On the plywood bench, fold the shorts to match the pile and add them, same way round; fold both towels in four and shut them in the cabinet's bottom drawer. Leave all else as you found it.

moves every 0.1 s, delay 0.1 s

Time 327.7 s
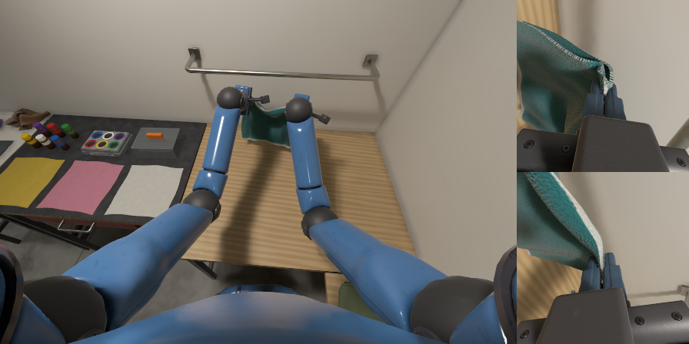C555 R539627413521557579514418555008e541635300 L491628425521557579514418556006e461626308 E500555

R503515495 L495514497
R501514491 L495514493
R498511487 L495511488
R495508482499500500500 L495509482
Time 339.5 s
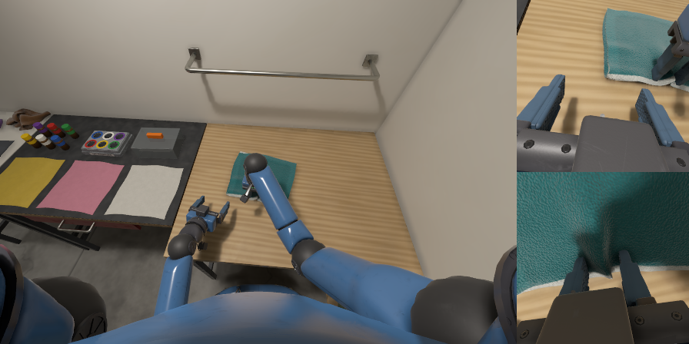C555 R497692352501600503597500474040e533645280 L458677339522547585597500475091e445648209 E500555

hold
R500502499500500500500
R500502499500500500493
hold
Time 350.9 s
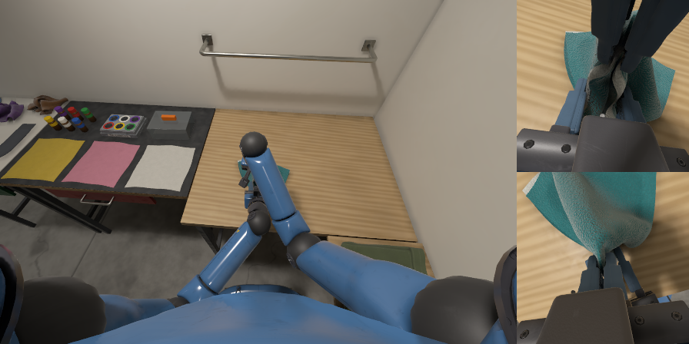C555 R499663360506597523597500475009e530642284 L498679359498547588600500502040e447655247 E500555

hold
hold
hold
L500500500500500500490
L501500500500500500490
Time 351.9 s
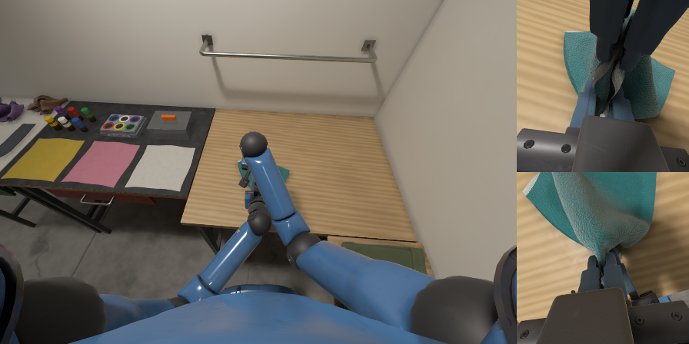C555 R499663360506597523597500475009e530642284 L498679359498547588600500502020e447655247 E500555

L500499500500500500490
L500499500500500500492
L500499500500500500492
L500500500500500500492
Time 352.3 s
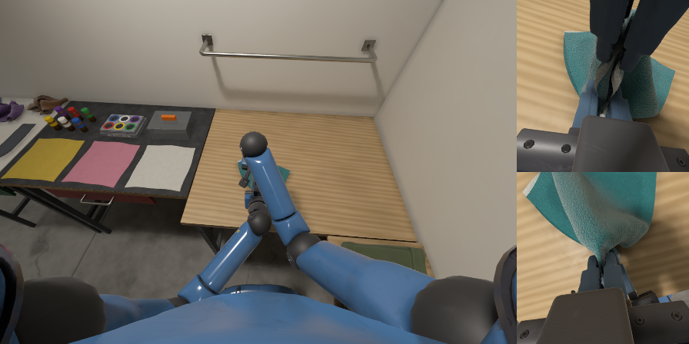C555 R499663360506597523597500475009e530642284 L498679359498547588600500502016e447655247 E500555

L500500500500500500493
L500499499500500500493
L500499499500500500493
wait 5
R500500500500500500527
hold
hold
hold
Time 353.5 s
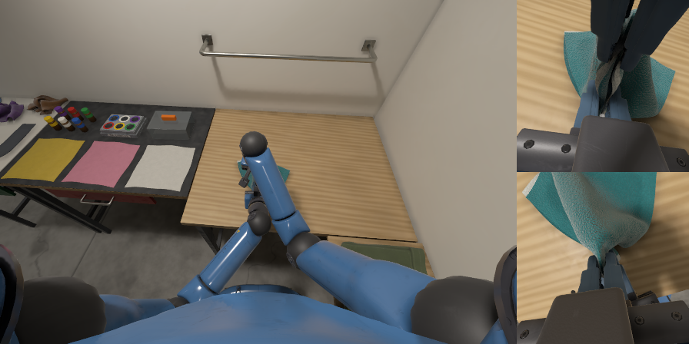C555 R499663360506597523597500475009e530642284 L498679359498547588600500502014e447655247 E500555

hold
L500500500500500500494
L500500500500500500494
L500500500500500500494
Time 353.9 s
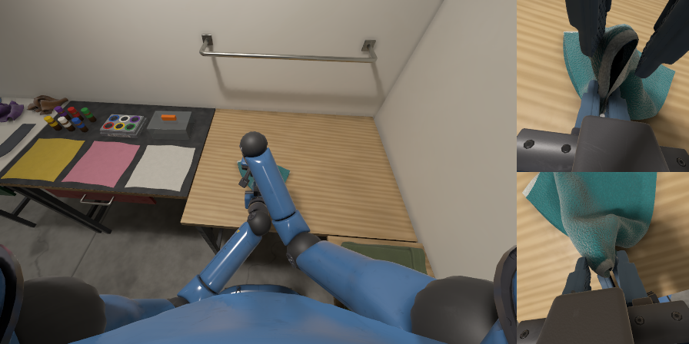C555 R499663360506597523597500475036e530642284 L498679359498547588600500502013e447655247 E500555

R500497501501500500500
R501492504503500500500
R502486507505500499500
R504481508506499498500
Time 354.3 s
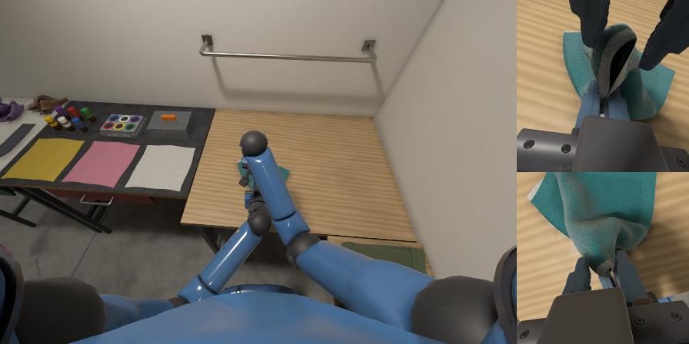C555 R500661361506596526597501475036e530642284 L498679359498547588600500502012e447655247 E500555

R509480507506496495500
R516482505505493490500
R522484503505491487500
R528486501505490487500
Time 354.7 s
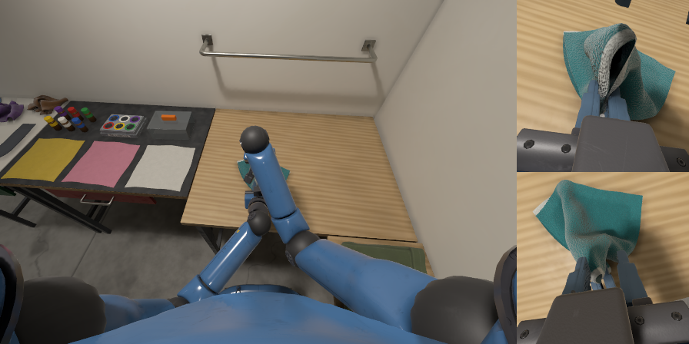C555 R505653364514593535598492482036e530642285 L498679359498547588600500502012e447655247 E500555

R530488500504489487500
R528489500504490486500
R524489499505490487500
R521490498507490487500
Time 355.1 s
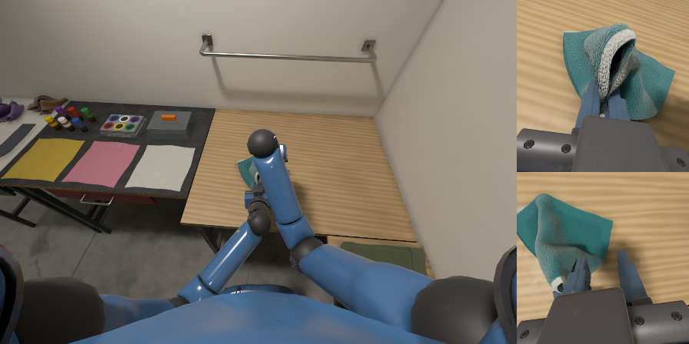C555 R517647364526586545596473497036e532644282 L498679359498547588600500502012e447655247 E500555

R520491497508490487500
R519491495507490488500
R518491493507491488500
R517492492508491488500
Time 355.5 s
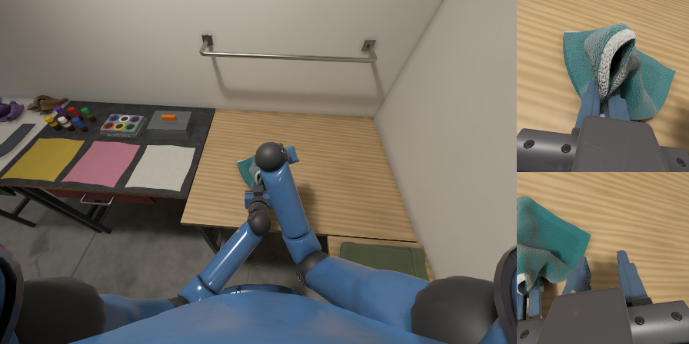C555 R526643362533574558589455508036e536648274 L498679359498547588600500502012e447655247 E500555

R516492492507490488500 L499498500500500499500
R516492492507490488500 L499495500499499497500
R515493491508490488500 L499492500498497495500
R514493491508490487500 L500488501496495493500
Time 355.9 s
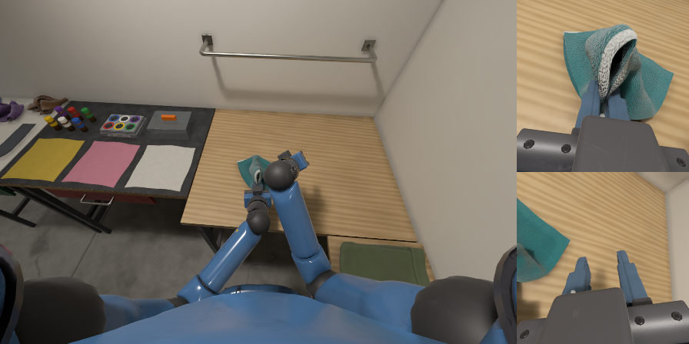C555 R533640359535561571577438515036e542652263 L498677359499548588600497503012e447655247 E500555

R513493492507490487500 L499485501495493491500
R512493492507491488500 L499483500495492489500
R512493492507491488500 L499482500495492488500
R511493492508490488500 L499482500495493488500
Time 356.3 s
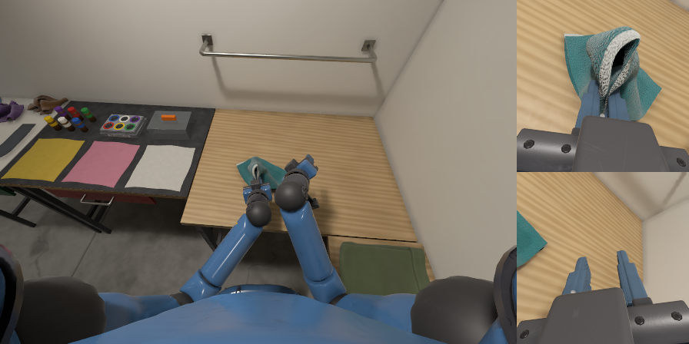C555 R539637355534545582561423518036e549655250 L498671359498555584598483514012e449655249 E500555

R511493492508490488500 L499482500494493488500
R511493491507490488500 L500483500494492489500
R510494491507490488500 L500484499495492489500
R509494491508490488500 L500484499495492488500
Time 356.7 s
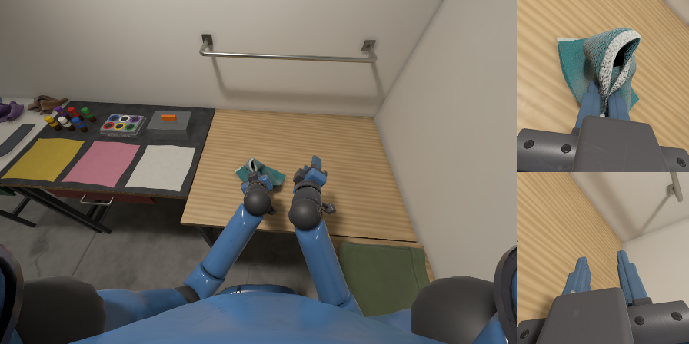C555 R544634351527530592542411516036e556655236 L498663359499562578591468527012e452654253 E500555

R508494490508490488500 L500484498494492488500
R507494490507490488500 L501483498494492488500
R507495490507490488500 L501484498495493488500
R506495490508490488500 L501484498495493488500
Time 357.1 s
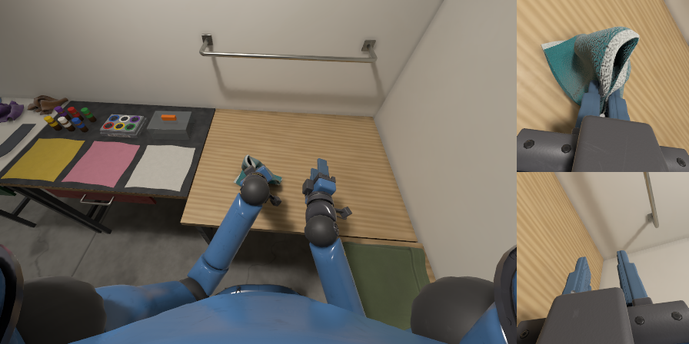C555 R547631347516515597523403511036e561652221 L498656358502569573580456540012e455653258 E500555

R505495490507490488500 L501484497494492489500
R504496490506491489500 L501484497494492489500
R504497492506493492500 L501485497495492488500
R503498494504495494500 L502486497495492488500
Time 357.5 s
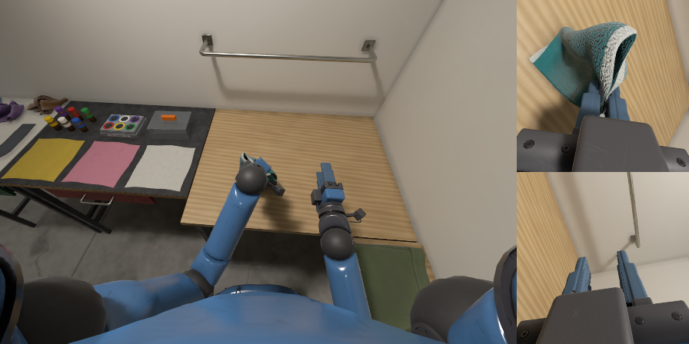C555 R550630343504503600505400503036e558648208 L498649357507574567567447552012e458652263 E500555

R501498497502497496500 L502486497494493488500
R500499499501499498500 L501486497494493488500
L501486497494492489500
L502487496495492489500
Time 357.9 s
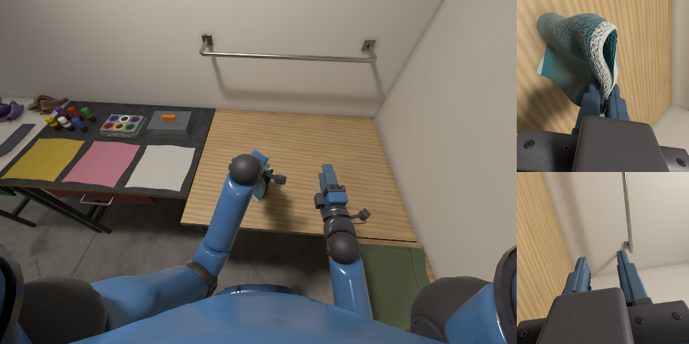C555 R550629341500500600500400500036e555646205 L499643356513578561550441564012e460651268 E500555

L503488496495492488500
L503487496494493488500
L503487496494493488500
L503488496494492488500
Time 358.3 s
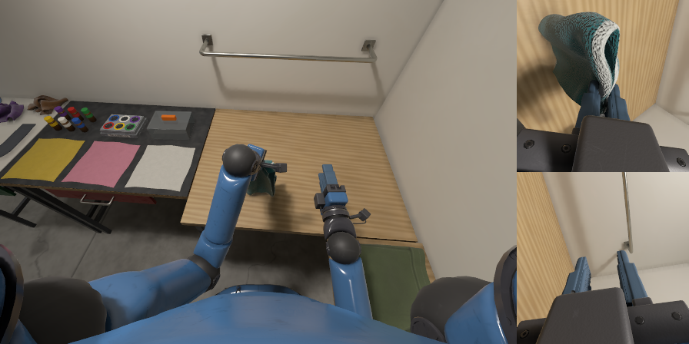C555 R550629342500500600500400500036e555646205 L500637354521580556532440573012e461649273 E500555

L503489495494492489500
L504489494494493489500
L504489495495493489500
L503491496495493490500
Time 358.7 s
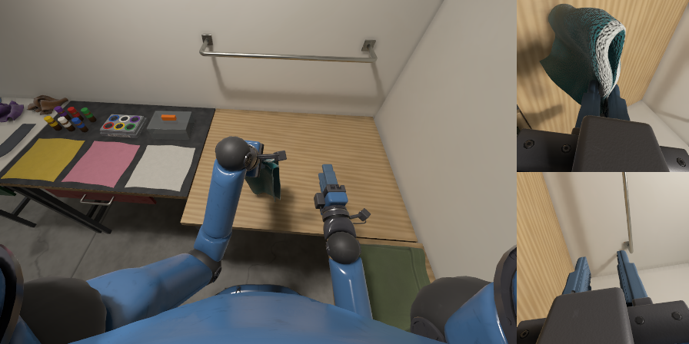C555 R550629341500500600500400500036e555646205 L502632352529581552513443581012e462647276 E500555

L503493496496494491500
L502494497497496493500
L501497498498498496500
hold
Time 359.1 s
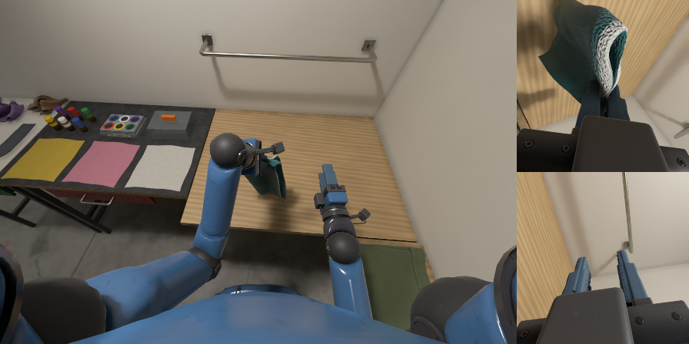C555 R550629342500500600500400500036e555646205 L503629350534580550501447585012e462647278 E500555

hold
L500499500500499500500
hold
hold
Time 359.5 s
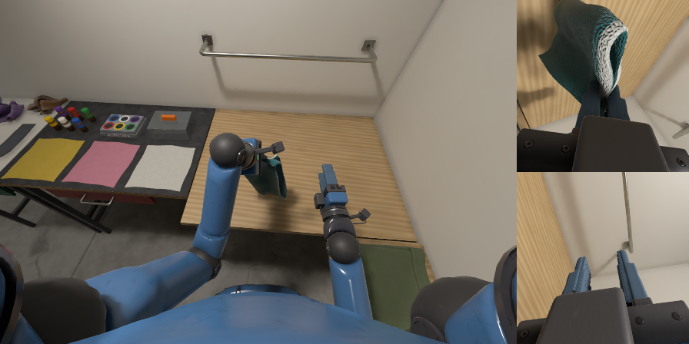C555 R550629342500500600500400500036e555646205 L503629350534580550500447585012e462647278 E500555

hold
hold
hold
hold
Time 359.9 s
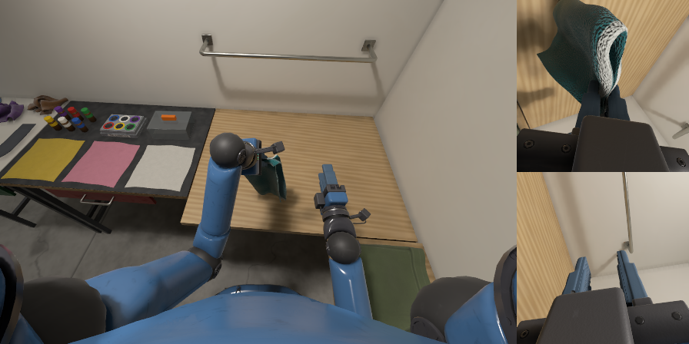C555 R550629341500500600500400500036e555646205 L503629350534580550500447585012e462647278 E500555

hold
hold
hold
hold
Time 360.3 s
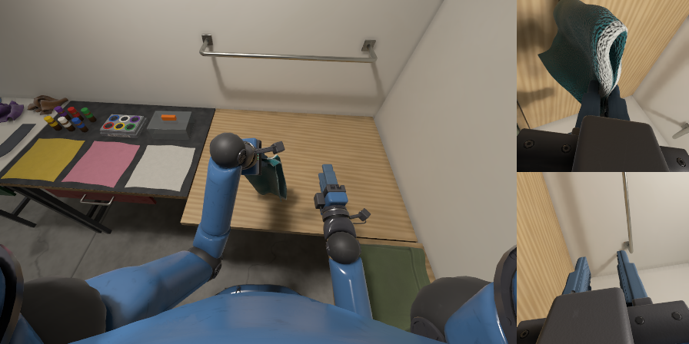C555 R550629341500500600500400500036e555646205 L503629350534580550500447585012e462647278 E500555

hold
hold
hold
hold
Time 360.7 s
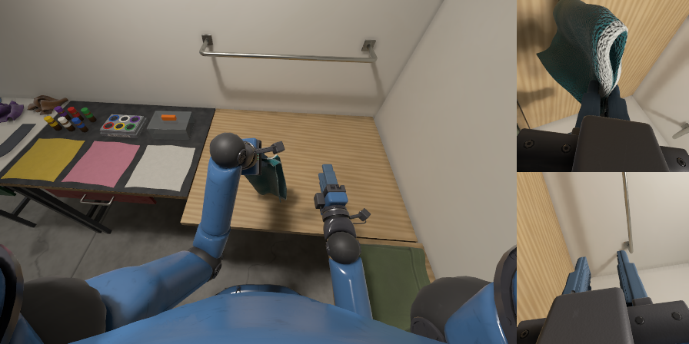C555 R550629341500500600500400500036e555646205 L503629350534580550500447585012e462647278 E500555

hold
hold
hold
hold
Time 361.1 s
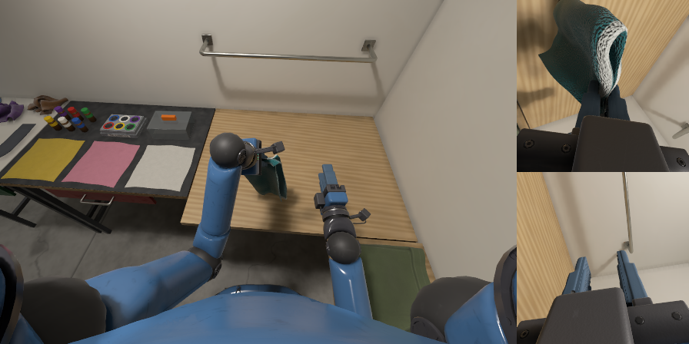C555 R550629341500500600500400500036e555646205 L503629350534580550500447585012e462647278 E500555

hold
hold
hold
B499501502
B498502508
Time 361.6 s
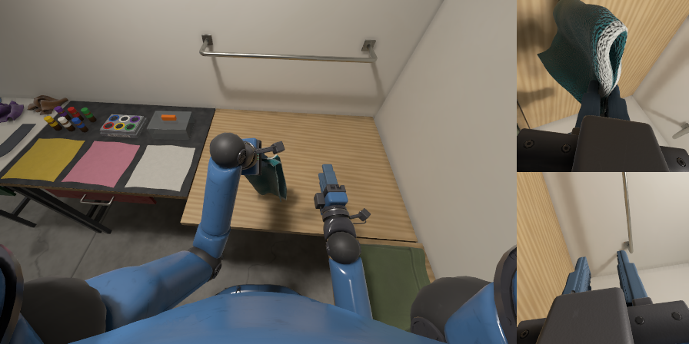C555 R550629341500500600500400500036e555646205 L503629350534580550500447585012e462647278 E500555

B497504516
R499499499 B496505523
B495507530
B494509538
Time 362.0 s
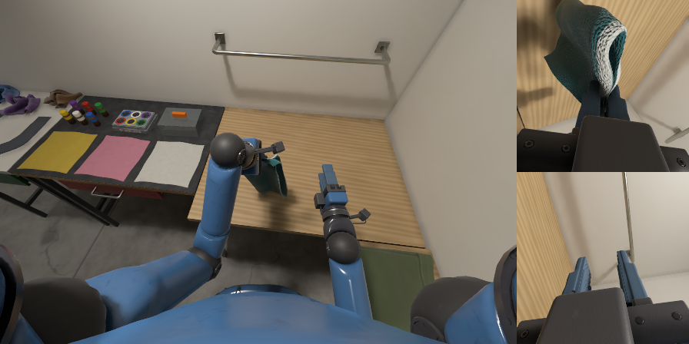C555 R550629341500500600500400500036e555646204 L503629350534580550500447585012e463647279 E500555

B492511545
B490512550
B489514556
B489515562
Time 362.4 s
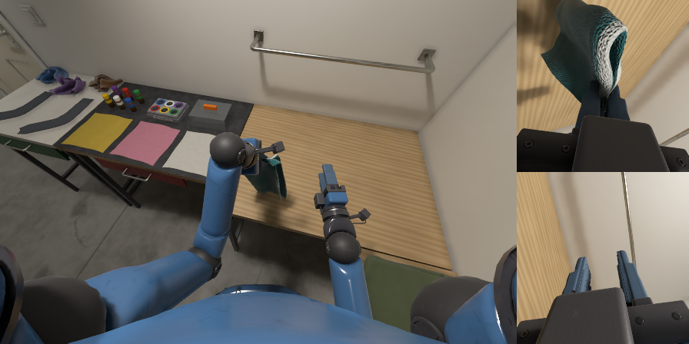C555 R550629341500500600500400500036e555646204 L503629350534580550500447585012e464647279 E500555

B488516566
B487516570
B486517574
B486518577
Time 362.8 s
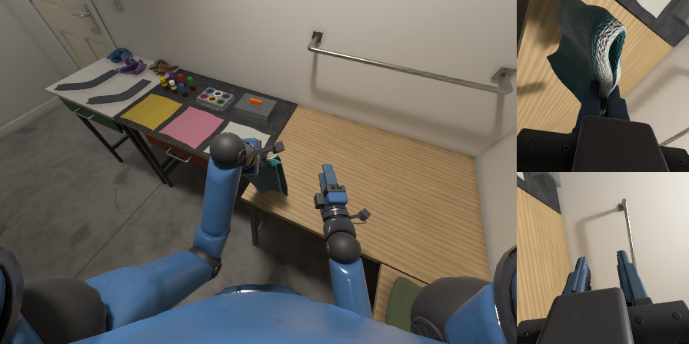C555 R550629341500500600500400500036e556646203 L503629350534580550500447585012e464647280 E500555

B485518579
B485519581
B485519581
B485519580
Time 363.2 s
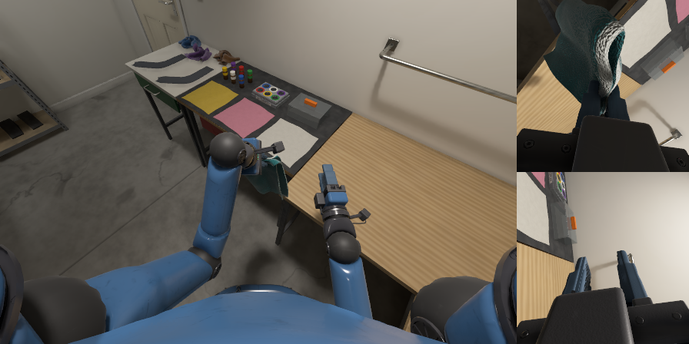C555 R550629341500500600500400500036e556646204 L503629350534580550500447585012e465647280 E500555

B485518580
B485518578
B486518576
B486517573
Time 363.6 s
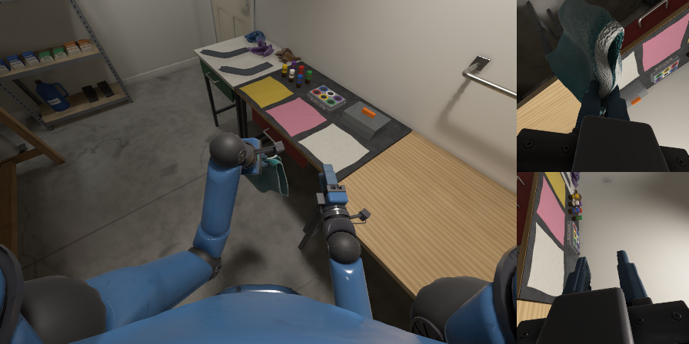C555 R550629341500500600500400500036e556646204 L503629350534580550500447585012e465647280 E500555

B487516569
B488515564
B489514559
B490513554
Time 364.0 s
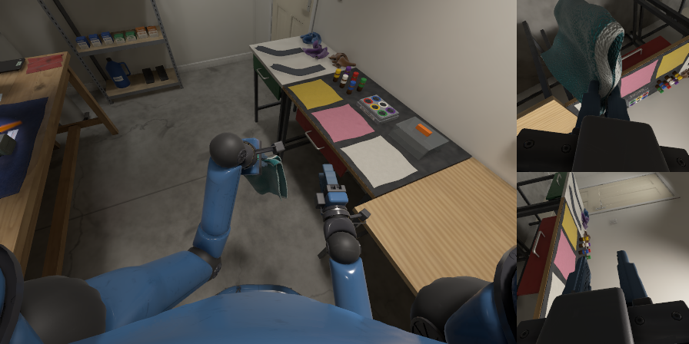C555 R551629341500500600500400500036e556646204 L503629350534580550500447585012e464647280 E500555

B492511549
B493510542
B494509535
B495507528
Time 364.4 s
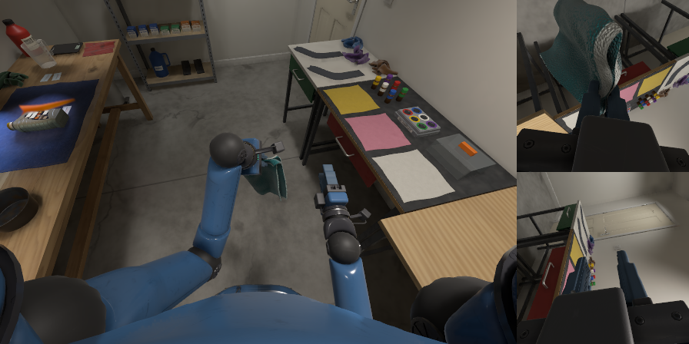C555 R550629341500500600500400500036e556646204 L503629350534580550500447585012e463647279 E500555

B496505520
B498503512
B499501506
B500501504
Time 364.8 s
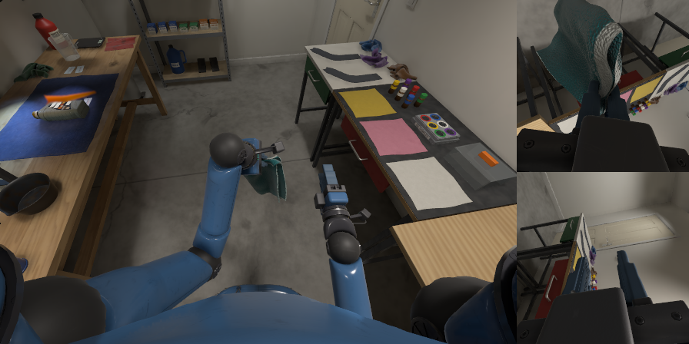C555 R551629342500500600500400500036e556646205 L503629350534580550500447585012e462647279 E500555

B501502508
B503504514
B504506521
B504508527
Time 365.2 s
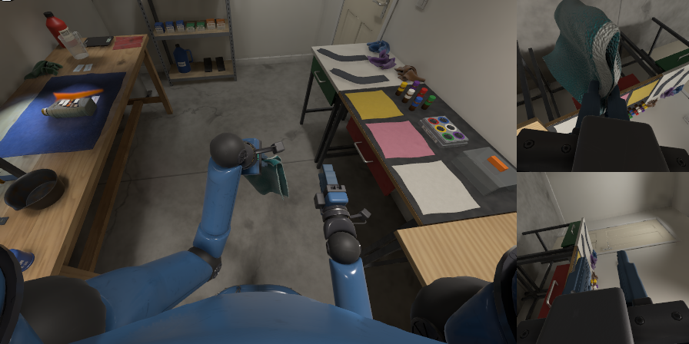C555 R550629342500500600500400500036e555646204 L503629350534580550500447585012e462647278 E500555

B504510533
B505511538
B506512544
B507514550
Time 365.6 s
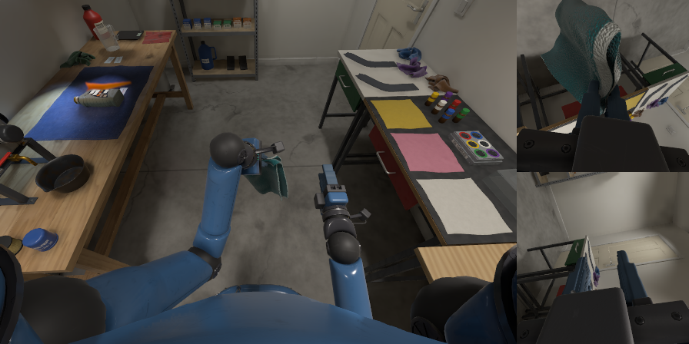C555 R550629341500500600500400500036e555646204 L503629350534580550500447585012e463647279 E500555

B508515555
B508516558
B508518563
B509520567
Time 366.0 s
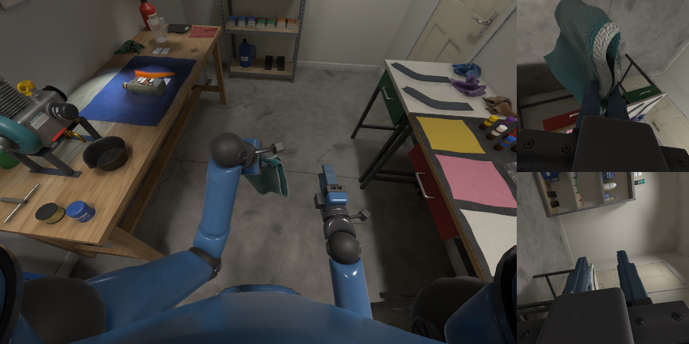C555 R550629341500500600500400500036e555646203 L503629350534580550500447585012e464647278 E500555

B509520571
B509521573
B510522576
B511522578
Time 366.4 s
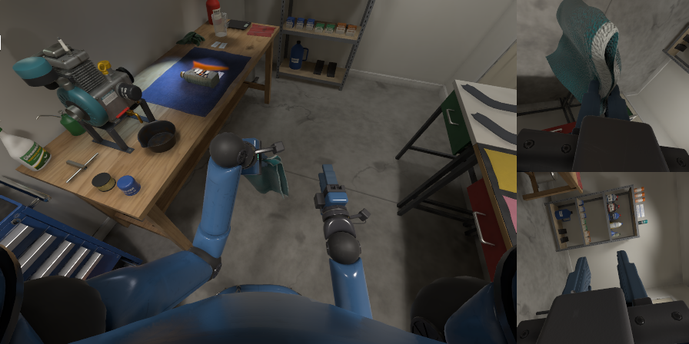C555 R550629341500500600500400500036e556646202 L503629350534580550500447585012e464647278 E500555

B510522580
B510523582
B510524583
B511524583
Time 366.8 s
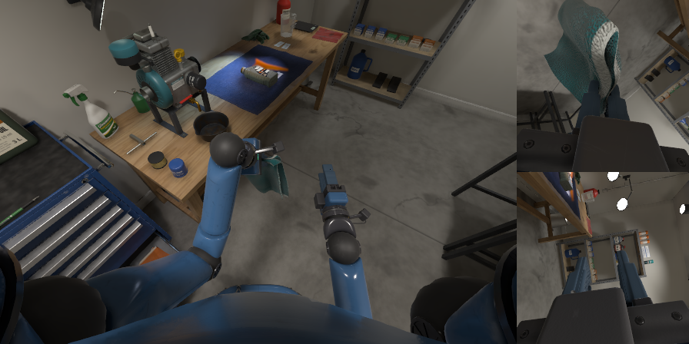C555 R550629341500500600500400500036e555646202 L503629350534580550500447585012e464647278 E500555

B511524582
B511523581
B510523580
B510522579
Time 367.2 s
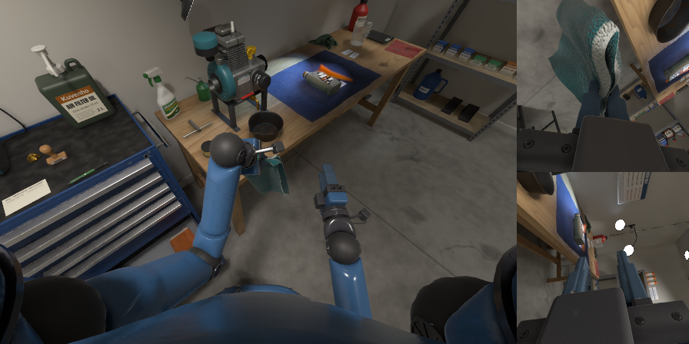C555 R550629341500500600500400500036e556646202 L503629350534580550500447585012e465647278 E500555

B510522577
B510521574
B509520571
B509519568
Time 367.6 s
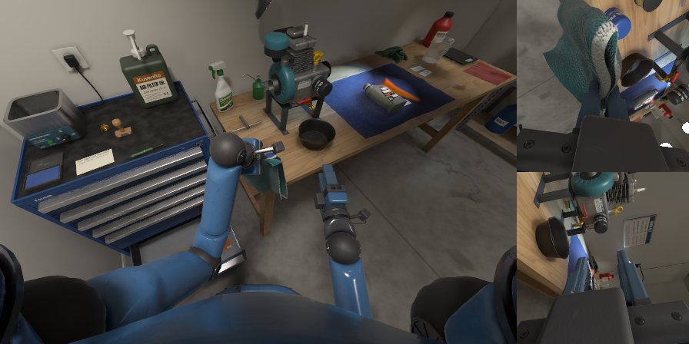C555 R550629341500500600500400500036e556646203 L503629350534580550500447585012e464647278 E500555

B508518564
B508517560
B508516555
B507514550
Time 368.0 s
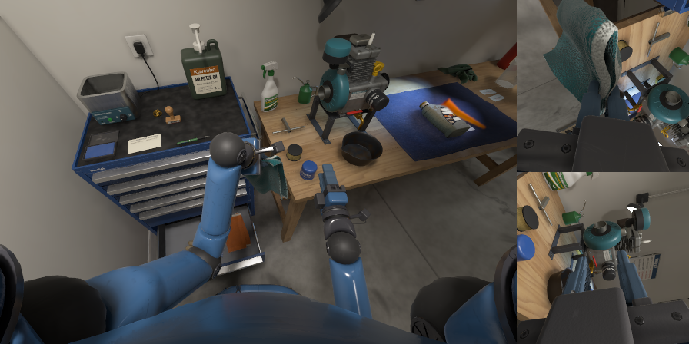C555 R550629341500500600500400500036e556646203 L503629350534580550500447585012e464647278 E500555

B506513545
B505511540
B505509534
B504507529
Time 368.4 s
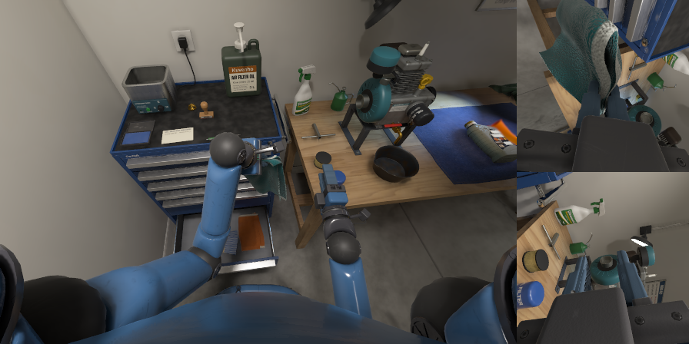C555 R551629341500500600500400500036e556646204 L503629350534580550500447585012e463647278 E500555

B503506523
B503505516
B502503509
hold
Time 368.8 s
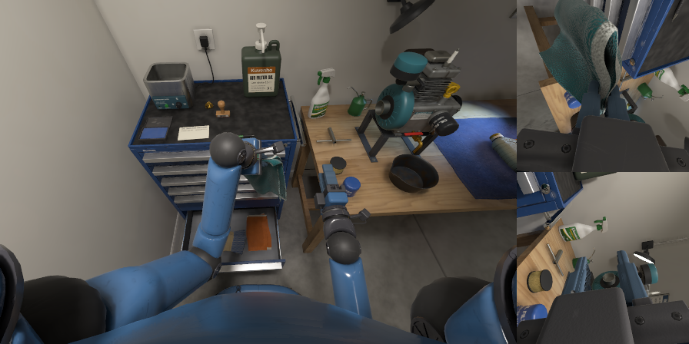C555 R550629341500500600500400500036e555646204 L503629350534580550500447585012e462647278 E500555

hold
hold
hold
hold
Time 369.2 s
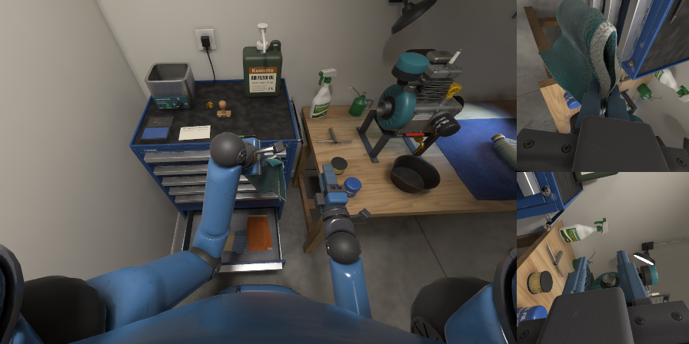C555 R550629341500500600500400500036e555646205 L503629350534580550500447585012e461647278 E500555

hold
hold
hold
hold
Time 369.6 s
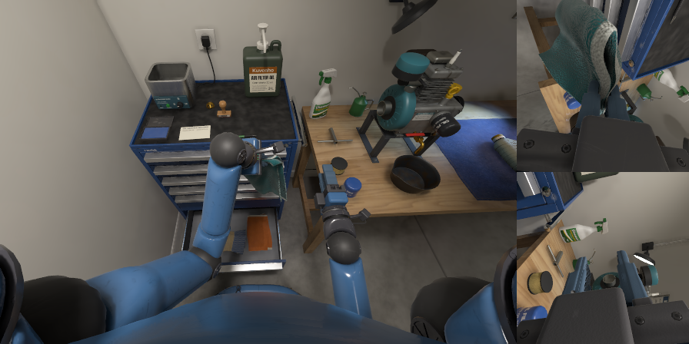C555 R550629341500500600500400500036e555646205 L503629350534580550500447585012e462647278 E500555

hold
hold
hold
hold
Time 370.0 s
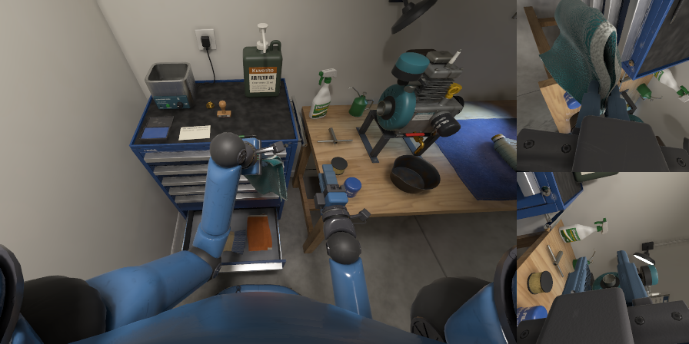C555 R550629341500500600500400500036e555646205 L503629350534580550500447585012e462647278 E500555

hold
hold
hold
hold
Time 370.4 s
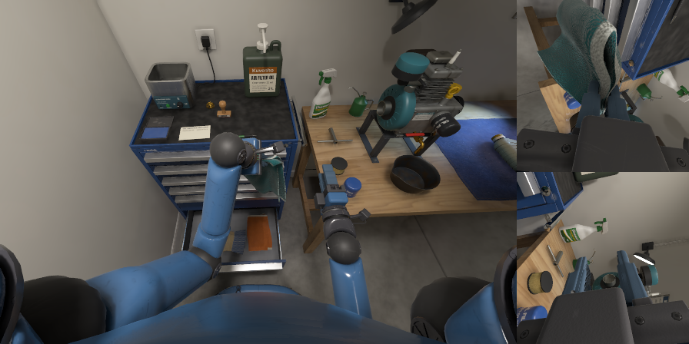C555 R550629341500500600500400500036e555646205 L503629350534580550500447585012e462647278 E500555

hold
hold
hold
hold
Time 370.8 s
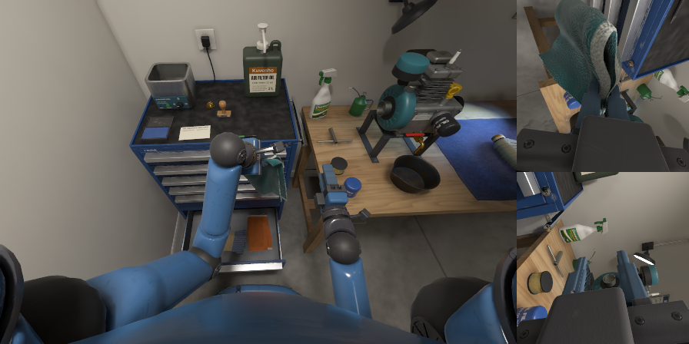C555 R550629341500500600500400500036e555646205 L503629350534580550500447585012e462647278 E500555

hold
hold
L499503498499499500500
L498507496498499500500
L498511494497498501500
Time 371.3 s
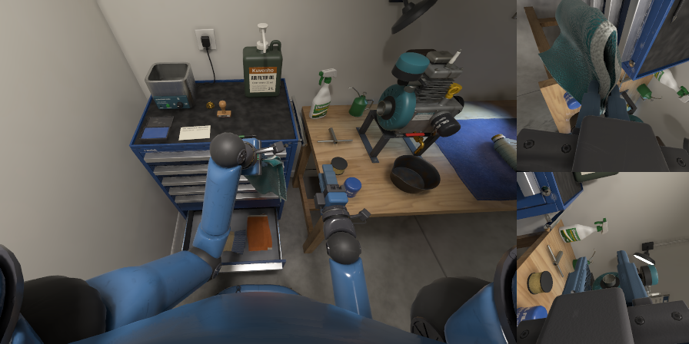C555 R550629341500500600500400500036e555646205 L503630350534580549500448585012e462647278 E500555

L497515492496498501500
L496518490495498501500
L496520490495497501500
L496521489495497502500
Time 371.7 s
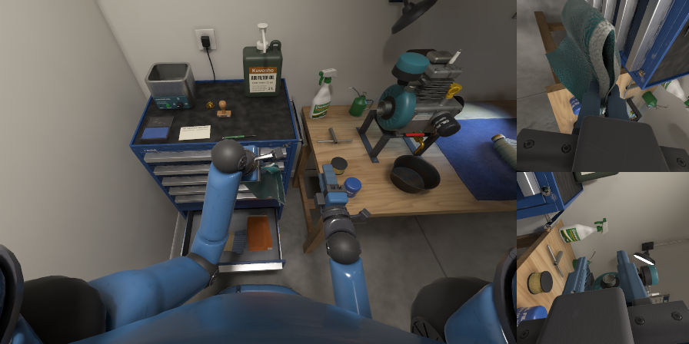C555 R550629341500500600500400500036e555646205 L502636346532583545499452588012e460649274 E500555

L495521489494498502500
L495521489494498502500
L496521489494498502500
L496520489494498502500
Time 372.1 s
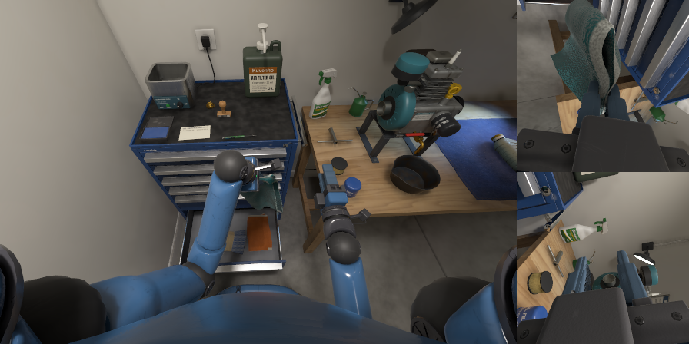C555 R550629341500500600500400500036e555646205 L500646342527588540497459591012e457651268 E500555

L496520489494497501500
L496519490494498501500
L496517491495498502500
L497512493496498501500
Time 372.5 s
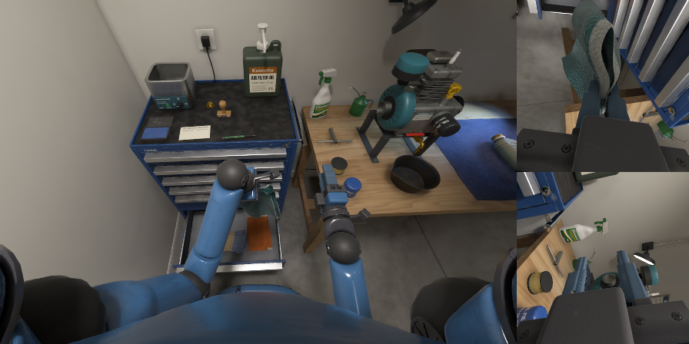C555 R550629341500500600500400500036e555646205 L498655337524591533496467594012e455652263 E500555

L499508495
hold
L500501499499500500500
hold
